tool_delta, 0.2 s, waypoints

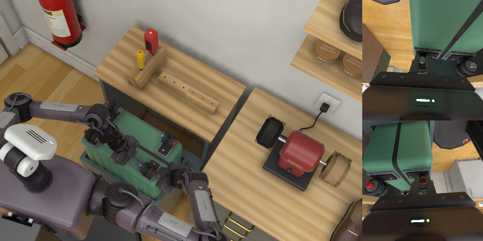R -42 1622 494, -52 79 32, -53 0 -85, 17. L -116 1621 540, 50 82 -29, 51 0 86, 17. Base. Camera 2448, 3 91 41, 100 -3 0

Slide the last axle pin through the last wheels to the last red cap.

R500500500500500500484 L494499504500500500483 B500500500
